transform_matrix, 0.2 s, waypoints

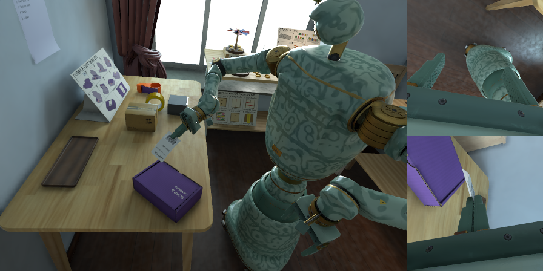R 545 -165 937, 83 37 -42, 38 17 91, 0. L 323 329 930, 7 -16 -98, -4 -99 16, 93. Base. Camera 746 528 1516, -34 -71 -61, -93 35 11
right matrix: -0.412 0.379 0.829 0.545 0.911 0.171 0.375 -0.165 0.001 0.909 -0.416 0.937; gripper: 0.000
left matrix: 0.997 -0.037 0.069 0.323 -0.026 -0.987 -0.159 0.329 0.074 0.156 -0.985 0.930; gripper: 0.093
base: 0.000 0.000 0.000

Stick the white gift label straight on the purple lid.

right matrix: -0.486 0.364 0.795 0.567 0.874 0.202 0.442 -0.117 0.000 0.909 -0.416 0.935
left matrix: 0.997 -0.038 0.069 0.323 -0.026 -0.987 -0.160 0.329 0.074 0.158 -0.985 0.930
